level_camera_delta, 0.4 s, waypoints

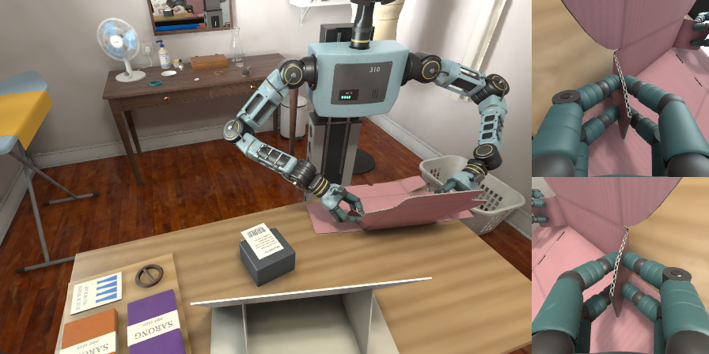R 274 685 711, 78 56 -28, -57 43 -70, 0, tips 19 -5 131, 19 8 131, -19 7 129, -19 -5 131. L 555 683 746, -69 56 -47, -72 -43 55, 0, tips 18 6 131, 19 -7 131, -19 -6 130, -19 6 130. Base. Camera 1520, -1 60 80, 100 2 0

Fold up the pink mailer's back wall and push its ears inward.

R518498508500530508500t499519490i501468478m501476487r500534472 L480498505502471491500t500480489i501533477m501526485r501468476 B500500500
